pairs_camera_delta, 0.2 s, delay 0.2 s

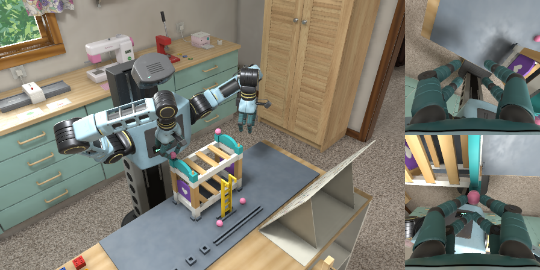R -116 52 1111, -2 65 76, -75 50 -44, 17, tips 19 -15 130, 19 19 130, -19 4 131, -19 -6 131. L 186 -38 1315, 4 82 57, -32 55 -77, 38, tips 19 27 131, 19 -27 131, -19 -27 131, -19 27 131. Base. Camera 923, -4 -82 -57

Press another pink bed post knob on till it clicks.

R: position x=+0 y=+10 z=+7 grip=-16 thumb thumb_x=+0 thumb_y=+22 thumb_z=-11 index index_x=+0 index_y=-35 index_z=-20 middle middle_x=+0 middle_y=-35 middle_z=-27 ring ring_x=+0 ring_y=+35 ring_z=-26 | L: position x=+0 y=+0 z=+0 grip=-1 thumb thumb_x=+0 thumb_y=+1 thumb_z=+0 index index_x=+0 index_y=+0 index_z=+1 middle middle_x=+0 middle_y=+0 middle_z=+0 ring ring_x=+0 ring_y=+0 ring_z=+0 | base forward=+0 left=+0 turn_left=+0.0
